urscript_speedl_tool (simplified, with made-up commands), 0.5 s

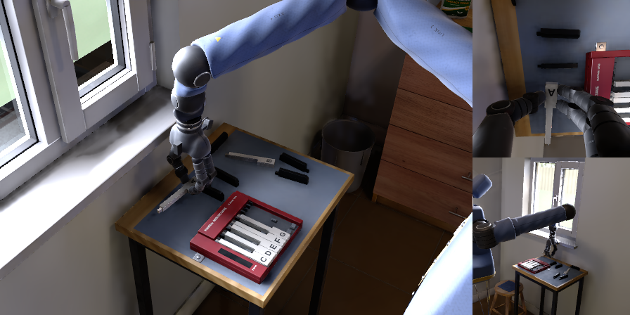R -96 1020 1100, -1 100 0, 78 1 -62, 18, tips 0 -21 176, 15 19 178, -15 19 178. Base. Camera 1098, 1 65 76, 100 -2 0

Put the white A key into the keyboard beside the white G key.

speedl(in_tool([0.052, 0.197, -0.006, -0.05, 0.00, 1.15]), a=5)
rq_move(250)
set_thumb([0.000, 0.000, 0.000])
set_index([0.000, 0.000, 0.000])
set_middle([0.000, 0.000, 0.000])
set_base([0.000, 0.000, 0.000])
